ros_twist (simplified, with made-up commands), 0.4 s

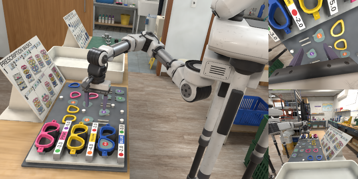R 631 158 93, 0 0 -100, 98 19 0, 67. Base. Camera 252 901 619, 25 -85 -46, -94 -33 11

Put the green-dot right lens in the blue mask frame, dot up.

twist: {linear: {x: 0.147, y: -0.142, z: -0.048}, angular: {x: -0.02, y: 0.02, z: -1.76}}
gripper: {position: 0.067}
cmd_vel: {linear: {x: 0.000, y: 0.000}, angular: {z: 0.000}}
